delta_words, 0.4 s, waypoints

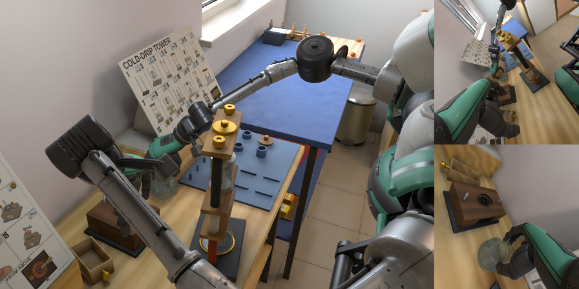R -123 690 884, -2 99 17, -99 0 -12, 47, tips 15 15 124, 24 77 125, 6 77 125, -10 40 66, -21 40 59. L -117 466 494, 0 100 0, -20 0 -98, 50, tips 15 -2 124, 15 -91 125, 6 -43 75, -10 -40 66, -22 -39 59. Base. Camera 1565, 2 55 83, 100 -4 0

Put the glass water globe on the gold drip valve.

R left 2 up 11 near 3 close 17t502520496i499489498m500490498r500500495l501500497 L close 1t500500500i500499500m500500499r500500500l500500500 B500500500
